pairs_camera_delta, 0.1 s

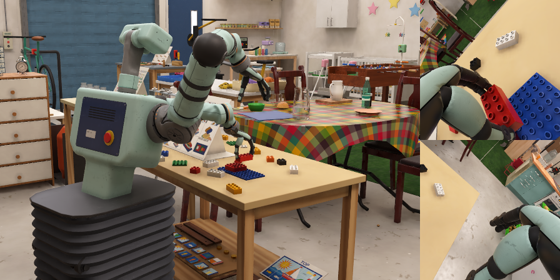R 145 -140 1712, 0 98 21, 91 -8 40, 81, tips 13 -10 103, 18 89 104, 3 90 105. L 135 61 2028, 0 98 21, -82 12 -56, 58, tips 12 -6 105, 18 -76 105, 4 -77 105. Base. Camera 563, 0 -98 -21

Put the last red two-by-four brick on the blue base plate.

R: position x=+0 y=+0 z=+0 rotation rx=+0.0 ry=+0.0 rz=-0.1 thumb thumb_x=+0 thumb_y=+0 thumb_z=+0 index index_x=+0 index_y=+0 index_z=+0 | L: position x=+1 y=+8 z=+0 rotation rx=+0.1 ry=+0.0 rz=+0.0 grip=-15 thumb thumb_x=+1 thumb_y=-20 thumb_z=-2 index index_x=-1 index_y=+14 index_z=+0 middle middle_x=-1 middle_y=+7 middle_z=+0
